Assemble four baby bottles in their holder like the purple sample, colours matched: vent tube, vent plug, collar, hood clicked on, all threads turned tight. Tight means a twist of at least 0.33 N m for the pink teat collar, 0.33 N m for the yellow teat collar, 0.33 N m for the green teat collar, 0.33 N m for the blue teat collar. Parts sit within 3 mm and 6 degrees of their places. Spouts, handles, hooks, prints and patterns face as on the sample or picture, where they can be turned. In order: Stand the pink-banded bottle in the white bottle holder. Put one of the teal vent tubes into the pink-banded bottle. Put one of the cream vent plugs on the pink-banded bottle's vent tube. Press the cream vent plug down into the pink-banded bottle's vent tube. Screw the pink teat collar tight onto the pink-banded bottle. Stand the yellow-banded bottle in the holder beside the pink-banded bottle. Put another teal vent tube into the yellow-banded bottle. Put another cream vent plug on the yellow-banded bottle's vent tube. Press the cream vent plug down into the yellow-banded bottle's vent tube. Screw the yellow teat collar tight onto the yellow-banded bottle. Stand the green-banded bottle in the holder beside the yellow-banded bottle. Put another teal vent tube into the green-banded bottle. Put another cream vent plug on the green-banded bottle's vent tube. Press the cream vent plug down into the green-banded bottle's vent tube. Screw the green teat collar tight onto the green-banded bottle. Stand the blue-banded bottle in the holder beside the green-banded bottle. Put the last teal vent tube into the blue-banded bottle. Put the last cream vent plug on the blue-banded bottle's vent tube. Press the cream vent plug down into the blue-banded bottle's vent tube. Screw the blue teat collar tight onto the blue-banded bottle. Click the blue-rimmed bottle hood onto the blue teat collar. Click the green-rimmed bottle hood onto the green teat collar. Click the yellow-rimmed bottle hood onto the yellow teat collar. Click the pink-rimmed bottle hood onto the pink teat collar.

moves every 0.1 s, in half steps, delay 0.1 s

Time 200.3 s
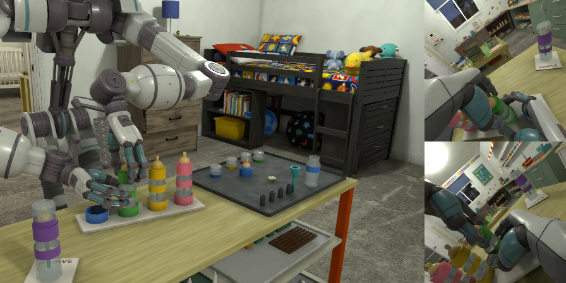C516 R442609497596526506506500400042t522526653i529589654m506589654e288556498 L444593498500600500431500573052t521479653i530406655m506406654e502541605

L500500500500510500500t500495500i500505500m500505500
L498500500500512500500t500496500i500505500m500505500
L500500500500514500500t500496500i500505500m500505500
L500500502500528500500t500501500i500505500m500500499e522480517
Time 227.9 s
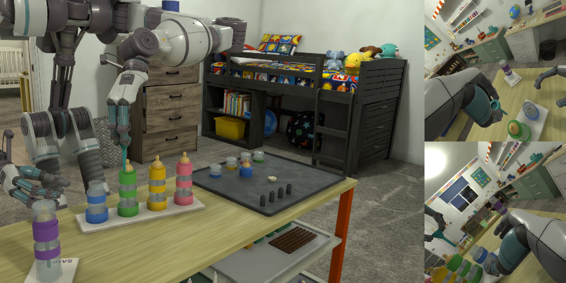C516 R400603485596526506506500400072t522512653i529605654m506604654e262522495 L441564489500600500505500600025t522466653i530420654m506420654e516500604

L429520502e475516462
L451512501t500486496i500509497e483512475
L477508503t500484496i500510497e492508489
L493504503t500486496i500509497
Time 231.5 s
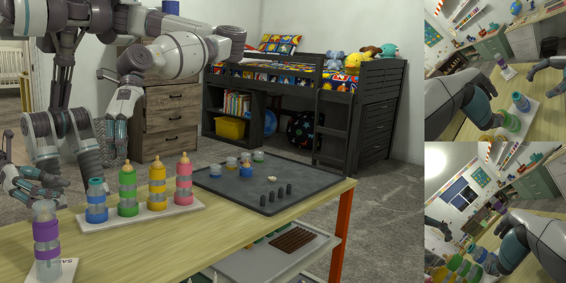C516 R400603485596526506507500400072t522512653i529605654m506604654e262522495 L443575498500600500499500600048t521476653i530408654m506408654e519506612

L602496551502488500500e533486592
L602500551502488500500e527486591
L602506551502488500500e521488590
L601514553500488500500e517492591
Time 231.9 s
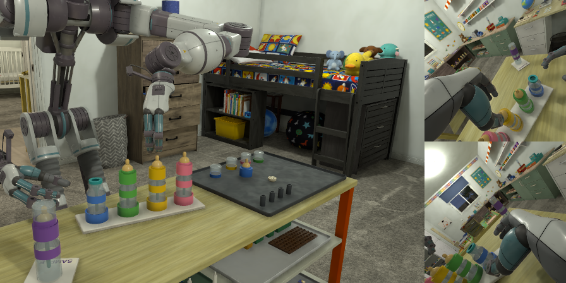C516 R400603485596526506507500400072t522512653i529605654m506604654e262522495 L467573510500600500490500599048t521476653i530408654m506408654e527502636

L599520553500488500500e512496587
L597526555500488500500e508500584
L595526554500488500500e505500579
L593534556502488498500e503502579
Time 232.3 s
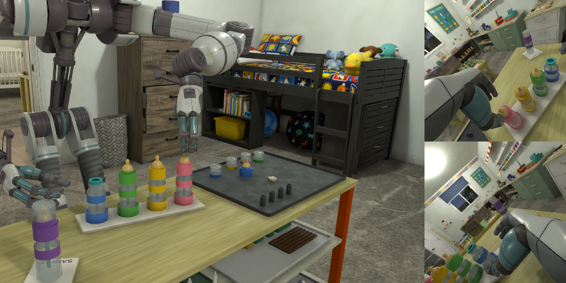C516 R400603485596526506507500400072t522512653i529605654m506604654e262522495 L488578522500600499481500598048t521476653i530408654m506408654e529502655

L591534558502488498500e498504572
L588538559500488500500e496504572
L588540561500488500500e494504570
L588540561500488500500e492502566
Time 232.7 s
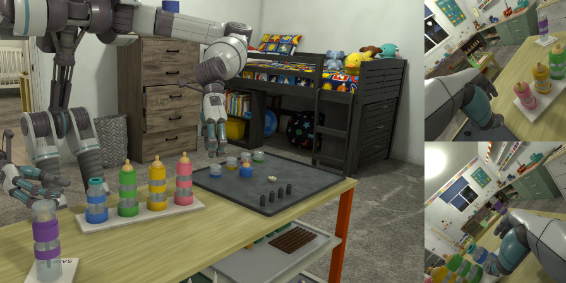C516 R400603485596526506507500400072t522512653i529605654m506604654e262522495 L507585534500600500473500596048t521476653i530408654m506408654e528503670

L586540563500490498500e491502561
L584544565500488498500e489504559
L584542565500488500500e488506555
L586538563500488500500e489500549
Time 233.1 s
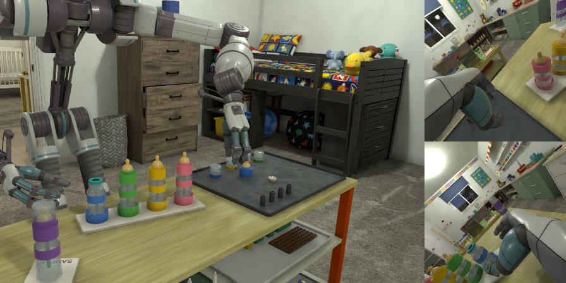C516 R400603485596526506507500400072t522512653i529605654m506604654e262522495 L523593546500600500466500594048t521476653i530408654m506408654e526503680

L584544563500488500500e490500543
L584542563500488500500e491502537
L586542563500488500500e491502533
L582542561500492498500e492502527
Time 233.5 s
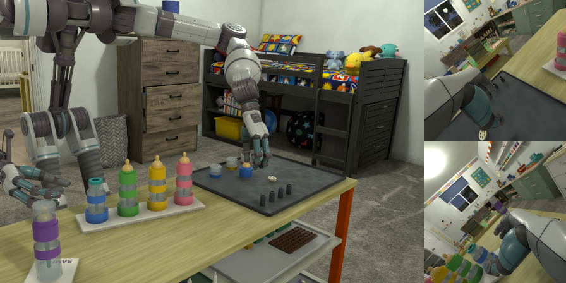C516 R400603485596526506507500400072t522512653i529605654m506604654e262522495 L544603561499600500457500590048t521476653i530408654m506408654e523503691

L575536555500494498500e493500521
L556528543
L538520530500498500500
L520510515
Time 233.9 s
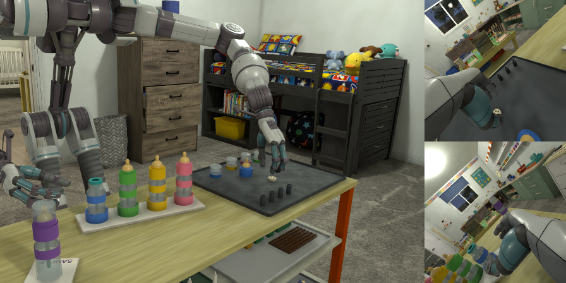C516 R400603485596526506507500400072t522512653i529605654m506604654e262522495 L558610572500600500453500588048t521476653i530408654m506408654e522503695

hold
hold
hold
L500512498t500498500i500501500m500501500
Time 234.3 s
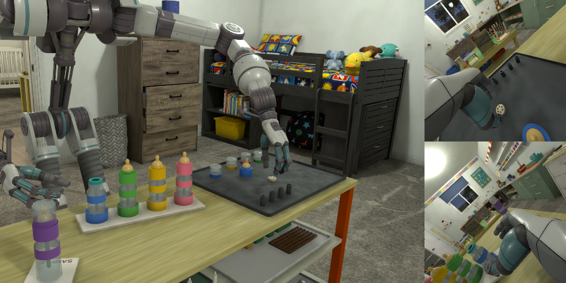C516 R400603485596526506507500400072t522512653i529605654m506604654e262522495 L559611573500600500453500588048t521476653i530408654m506408654e522503695

L500526498t500497500
L500536500t500492499i500504500m500502500
L500536500t500499500i500501500
L500530498
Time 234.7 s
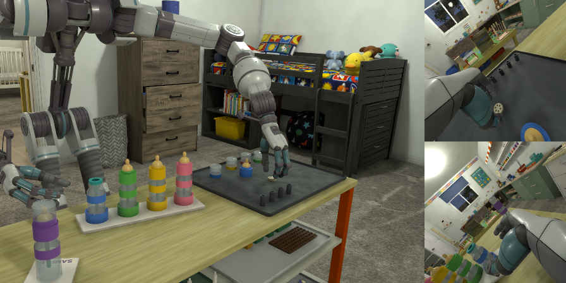C516 R400603485596526506507500400072t522512653i529605654m506604654e262522495 L560615573500600500453500588044t522473653i530409654m506409654e522505693

L500520498
L500512502t500502500
L500504502
hold
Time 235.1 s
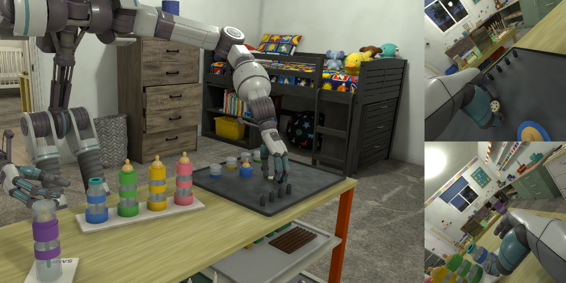C516 R400603485596526506507500400072t522512653i529605654m506604654e262522495 L560620573500600500453500588043t521474653i530410654m506410654e522508692

hold
Lt500499500m500501500
Lt500495500i500504500m500504500
hold
Lm500504500
Lt500496500i500504500m500504500
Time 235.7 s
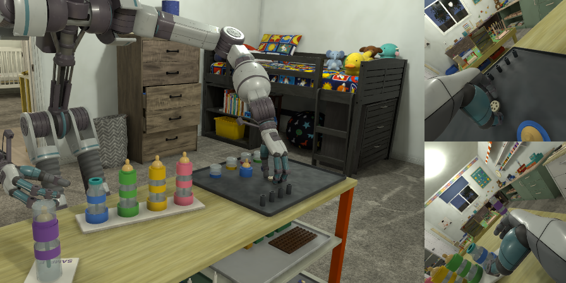C516 R400603485596526506507500400072t522512653i529605654m506604654e262522495 L559620573500600500453500588038t521471653i530412654m506413654e522508692

Li500504500m500504500
Lt500496500m500504500
Lt500496500i500504500m500504500
Lt500496500i500504500m500504500
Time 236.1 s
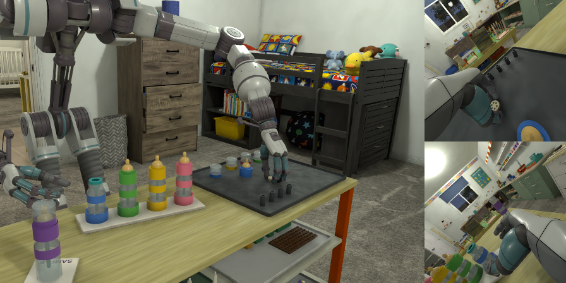C516 R400603485596526506507500400072t522512653i529605654m506604654e262522495 L559620573500600500453500588029t522467653i530417654m506418654e522508692

Lt500496500i500504500m500504500
Lt500501500i500504500m499500500
Li500504500m500499500
Lt500499500i500499500m500501500
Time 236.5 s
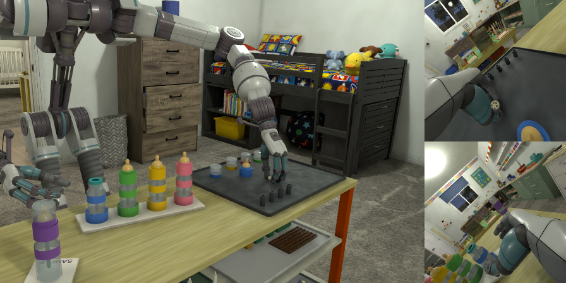C516 R400603485596526506507500400072t522512653i529605654m506604654e262522495 L559620573500600500453500588025t522466653i530421654m506420655e522508692

Lt501489498i500504499m500504499
Lt501481495i500508497m500506498
Lt502475493i500514496m500508497
L500498500
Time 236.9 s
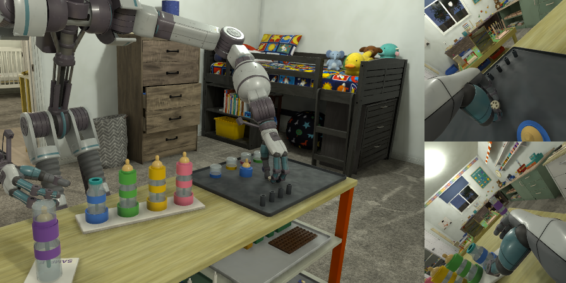C516 R400603485596526506507500400072t522512653i529605654m506604654e262522495 L559620573500600500453500588022t522463653i530421654m506421655e522508692

L500486500t501485495i499510497m501507497
L499468496t500486496i499509497
L486448486e503476507
L470434471500502500500m500507498e504472503
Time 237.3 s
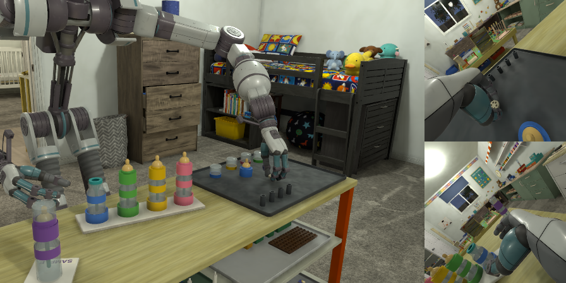C516 R400603485596526506507500400072t522512653i529605654m506604654e262522495 L559615572500600500453500588021t522463653i530423654m506421654e522505693

L452432455500506500500e505480493
L438438440500510500500e509484479
L429452433502512500500
L428454429500510500500
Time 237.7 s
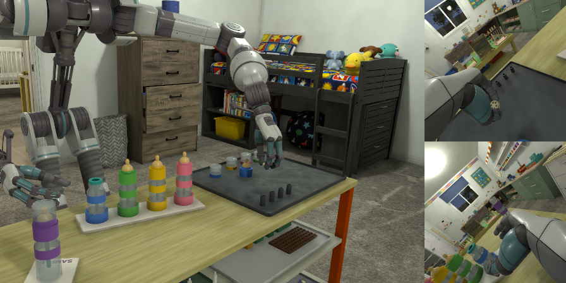C516 R400603485596526506507500400072t522512653i529605654m506604654e262522495 L548602562500600500458500591021t522463653i530423654m505421655e524502690

L428460429500510500500
L424464426500512502500e512498447
L424468426500512502500e513496441
L426468427500512500500e511498437
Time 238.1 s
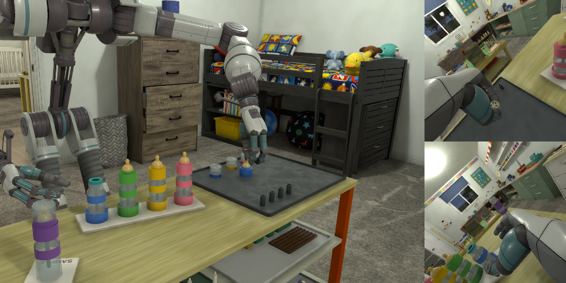C516 R400603485596526506507500400072t522512653i529605654m506604654e262522495 L534595549500600500464500593021t522463653i530423654m505421655e526502682

L424474426500512500500e510502433
L424468424500512500500e508500430
L424470424500510502500e505500426
L424472424500510502500e503500424
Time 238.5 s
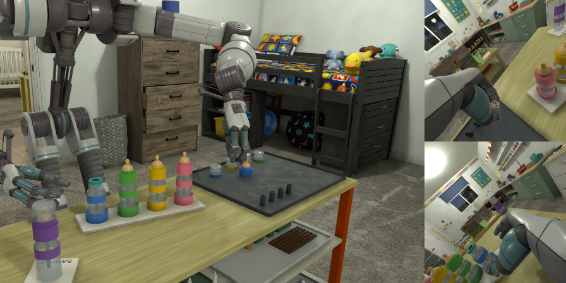C516 R400603485596526506506500400072t522512653i529605654m506604654e262522495 L518588533500600500472500596021t522463653i530423654m505421655e528502668

L422474426500512500500e501500421
L419480430500512500500e498504419
L417478429498512500500e495500421
L415478433498512500500e491500420
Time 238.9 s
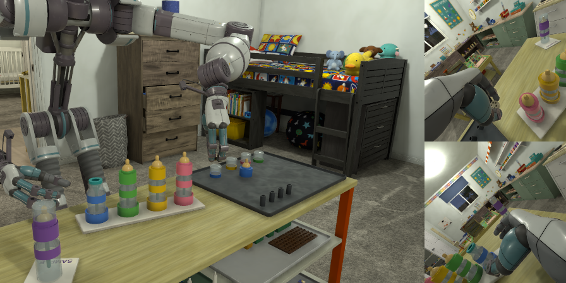C516 R400603485596526506506500400072t522512653i529605654m506604654e262522495 L502583517500600501480499598021t522463653i530423654m505421655e528502651

L412482437500510500500e488504417
L412484439500510500500e486502419
L410486440500512500500e482502418
L407486442498512500500e479504420
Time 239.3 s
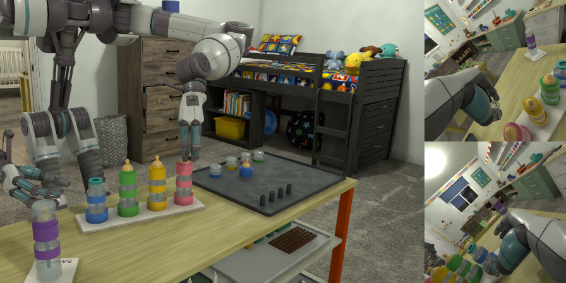C516 R400603485596526506506500400072t522512653i529605654m506604654e262522495 L483579504500600500488500599021t522463653i530423654m505421655e526502634

L405490446498512502500e475506420
L402496451500510502500e473508421
L399494455500510500500e469508423
L396502463500512500500e466512426
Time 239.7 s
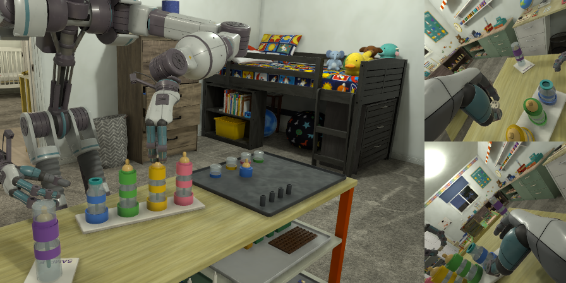C516 R400603485596526506506500400072t522512653i529605654m506604654e262522495 L461576491500600500497500600021t522463653i530423654m505421655e519503612

L395512474498512500500e467518435
L397520489498510500500e468524445
L400526504500508500500e470528455
L411528511500506500500e473530464
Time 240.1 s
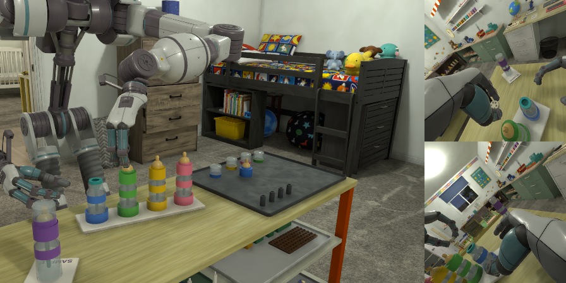C516 R400603485596526506506500400072t522512653i529605654m506604654e262522495 L438579486500600500505500600021t522463653i530423654m505421655e512508600

L431528514500504502500e479528475
L456518510t500484496m501508497e486520486
L479506505
Lt499485496i499508498m501507497
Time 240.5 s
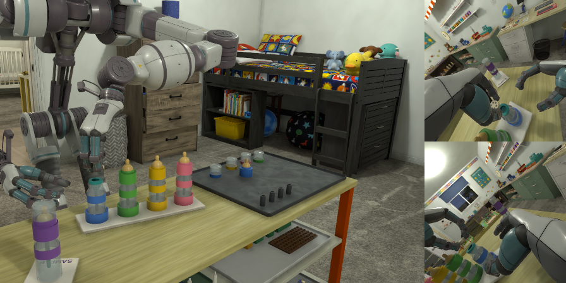C516 R400603485596526506507500400072t522512653i529605654m506604654e262522495 L426584488500600500507500600021t522463653i530423654m505421655e509512596

L500502502
Lt500485496
L500502500
L498510500
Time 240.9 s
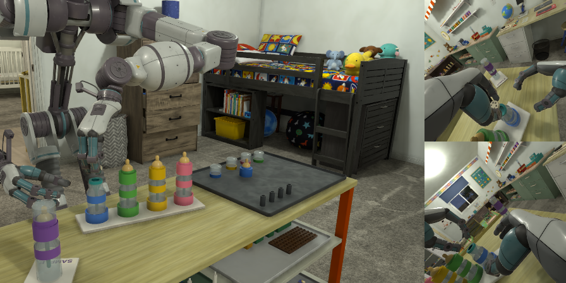C516 R400603485596526506507500400072t522512653i529605654m506604654e262522495 L425584489500600500507500600021t521463653i529422654m505421654e509512596

L498520502
L498524502
L500524500
L500522500
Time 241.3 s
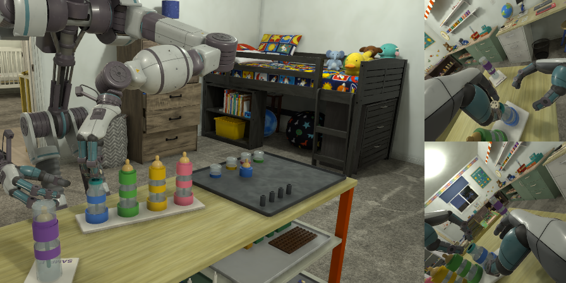C516 R400603485596526506507500400072t522512653i529605654m506604654e262522495 L425588489500600500507500600021t521463653i529422654m505421654e508515596

L500518500
L500510500
Lt501483495i500510497m501508497
Lt501480494i500511496m501509497
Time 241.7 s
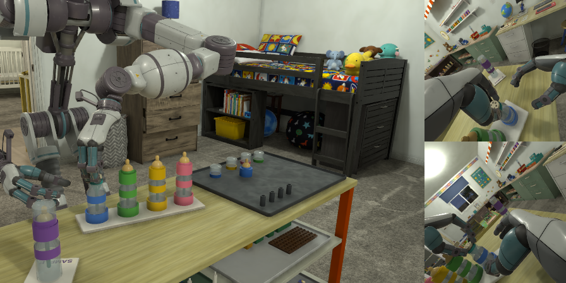C516 R400603485596526506507500400072t522512653i529605654m506604654e262522495 L425590489500600500507500600021t521463653i529423654m505421654e508517596

Lt501478493i500513495m501510496
L500500498500500500500i499512496
hold
L500498500
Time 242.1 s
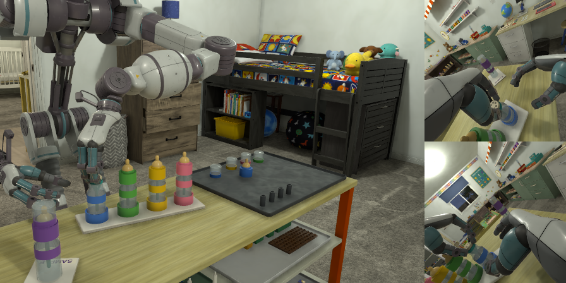C516 R400603485596526506507500400072t522512653i529605654m506604654e262522495 L425591489500600500507500600020t521463653i530424654m506421654e508517596

hold
Lt501481495i500510497m501508497
L500502500t500492498i500504499m500504499
Lt500501500i500499500m500499500
L500502500502498500500
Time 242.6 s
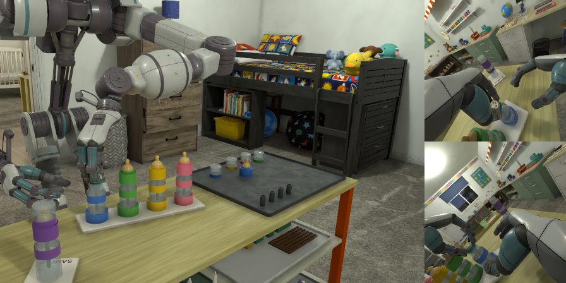C516 R400603485596526506507500400072t522512653i529605654m506604654e262522495 L425591489500600499507501600021t521463653i530423654m506421654e508517596

Lm500499500
L500500500t500501500i500499500m500499500
Lt500502500i500498500m500498500
L500496500500498500500t500506500i500494500m500494500
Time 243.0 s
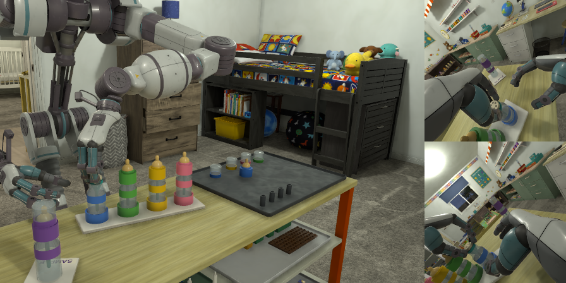C516 R400603485596526506507500400072t522512653i529605654m506604654e262522495 L425591489500600500506500600025t521465653i530421654m505419655e508517596

L500494500i500493500
L500488500m500497500
L500482500t500501500
L500474498
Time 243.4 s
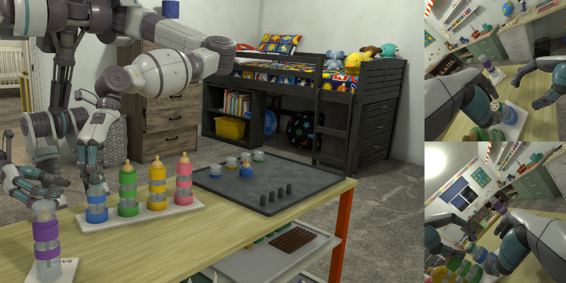C516 R400603485596526506507500400072t522512653i529605654m506604654e262522495 L425589489499600500505500600036t521471653i530414654m505413655e508516596

L501472496
L504478484
L506490473e492484483
L507500465
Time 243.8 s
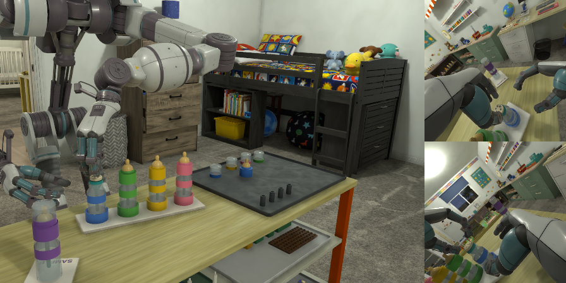C516 R400603485596526506507500400072t522512653i529605654m506604654e262522495 L425584487499600500506500600037t521471653i530414654m505414655e508513594

L507504465
L505512477
L504518488498500500500
L503522496
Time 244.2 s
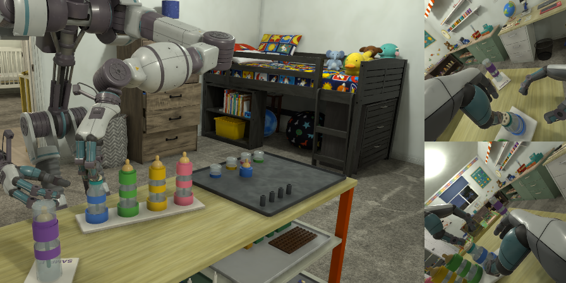C516 R400603485596526506507500400072t522512653i529605654m506604654e262522495 L426585481499600501506499600037t521471653i530414654m505414655e506513592

L500520500
L500520500
L500524500
L500526500t501500500
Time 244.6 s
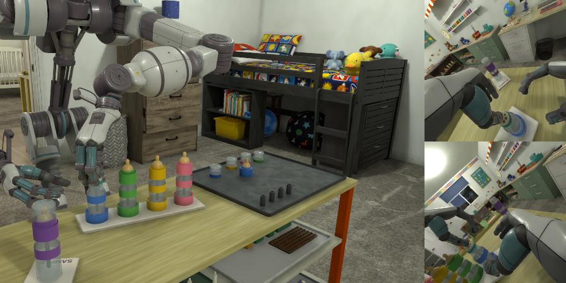C516 R400603485596526506507500400072t522512653i529605654m506604654e262522495 L427588480500600500506500600036t521470653i530414654m505414655e505515592

L502526500
Lt502500501
hold
Lt502503501i500498500m500498500
